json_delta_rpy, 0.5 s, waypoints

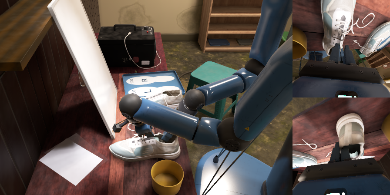R 395 14 57, 42 6 -91, -12 99 1, 8. L 454 65 121, -18 -44 -88, 39 -85 35, 19. Base. Camera 293 772 825, 19 -78 -60, -97 -25 1

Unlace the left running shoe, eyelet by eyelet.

{"right": {"position": {"x": -0.3, "y": -0.9, "z": -3.7}, "rotation": {"roll": 0.1, "pitch": 0.2, "yaw": 0.2}, "grip": 0.00}, "left": {"position": {"x": -21.4, "y": 10.2, "z": -4.1}, "rotation": {"roll": 0.0, "pitch": 0.2, "yaw": -0.1}}, "base": {"forward": 0.1, "left": 0.0, "turn_left": 0.0}}
